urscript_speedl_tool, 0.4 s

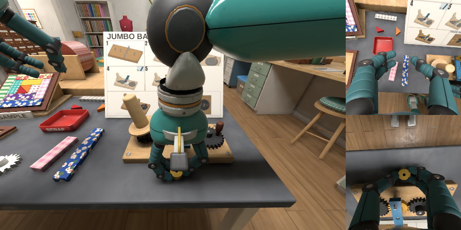R 9 230 156, 0 100 0, -100 0 -1, 16, tips 0 -17 145, 12 17 147, -12 15 146. L -245 47 252, -1 81 58, 100 -1 2, 31, tips 0 24 145, 12 -24 147, -12 -24 147. Base. Head 0 32. Camera 251, 0 53 85, 100 0 0

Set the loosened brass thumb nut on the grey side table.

speedl(in_tool([-0.001, 0.001, 0.007, 0.00, 0.00, 0.02]), a=5) # right
rq_move(214) # right
set_thumb([0.000, -0.030, 0.008]) # right
set_index([0.000, 0.028, 0.007]) # right
set_middle([0.000, 0.021, 0.003]) # right
speedl(in_tool([0.000, 0.000, 0.000, 0.00, 0.00, 0.00]), a=5) # left
rq_move(192) # left
set_thumb([0.000, 0.000, 0.000]) # left
set_index([0.000, 0.000, 0.000]) # left
set_middle([0.000, 0.000, 0.000]) # left
set_base([0.000, 0.000, 0.000])
set_head([0.00, 0.00])
